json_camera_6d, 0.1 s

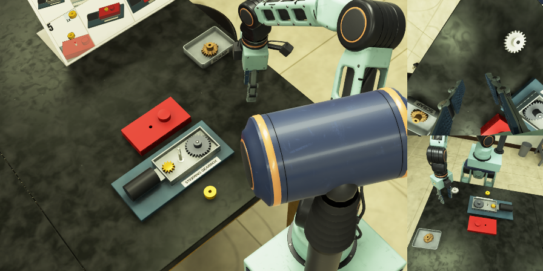R 126 -131 1548, 1 56 83, 6 83 -56, 50. Base. Camera 1295, -9 -56 -83
{"arm": {"position": [0.126, -0.131, 1.548], "rotation": [0.998, -0.059, 0.027, 0.064, 0.829, -0.556], "gripper": 0.050}, "base": [0.000, 0.000, 0.000]}

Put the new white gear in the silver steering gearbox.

{"arm": {"position": [0.143, -0.105, 1.528], "rotation": [0.975, -0.197, 0.102, 0.220, 0.799, -0.560], "gripper": 0.050}, "base": [0.000, 0.000, 0.000]}
